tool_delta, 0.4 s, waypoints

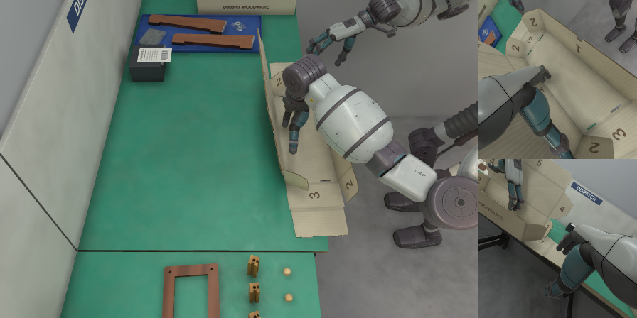R 308 945 1143, -36 92 -12, -90 -38 -21, 94, tips 21 0 153, 30 115 155, 6 115 154. L 148 921 744, -18 87 -47, -7 -49 -87, 119, tips 21 45 130, 30 -159 131, 5 -160 131. Base. Camera 1790, 0 80 59, 100 0 0

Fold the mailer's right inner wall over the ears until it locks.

R500499499500500500499t501500500i500500499 L502500498500500500500t500500500i500500500m500500500 B500500500
